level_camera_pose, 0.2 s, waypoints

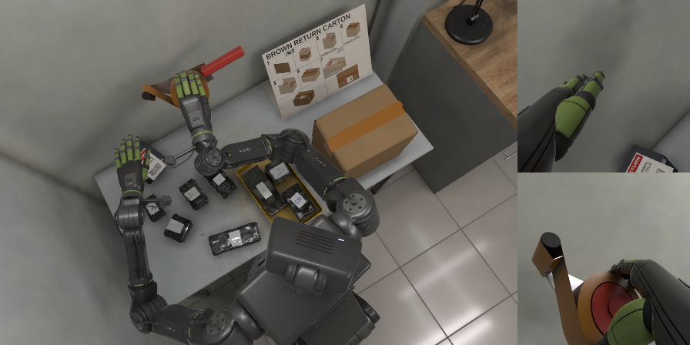R -269 1016 536, -23 56 79, -15 -83 54, 96, tips 15 -4 125, 21 111 120, 3 113 122, -13 110 121, -28 108 100. L -446 1198 378, -9 89 45, 18 46 -87, 29, tips 55 -104 74, 27 -143 97, 4 -153 102, -17 -144 98, -40 -123 85. Base. Camera 1482, -6 96 28, 100 6 0
R433754384477556579485417554096t500500500i500500500m500500500r500500500l500500500 L388799344491589545518546413029t500500500i500500500m500500500r500500500l500500500 B500500500

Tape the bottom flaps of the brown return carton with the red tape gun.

R435766386479566572482425564086t497529502i499492503m501487501r502490503 L389799344491589545518546413030m500500501
